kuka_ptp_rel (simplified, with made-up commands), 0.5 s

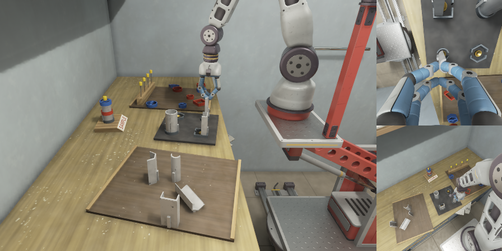R joints 21 14 142 0 24 -12, 575 -115 123, 0 0 -100, 99 -15 0, 0, tips 18 -5 146, 18 8 146, -18 4 146, -18 -6 146. Torso joints 441. Base. Camera 672 915 531, -1 -88 -48, -100 0 1

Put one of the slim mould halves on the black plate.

PTP_REL {A1 0.04, A2 -0.04, A3 1.37, A4 0.78, A5 -2.29, A6 4.41}
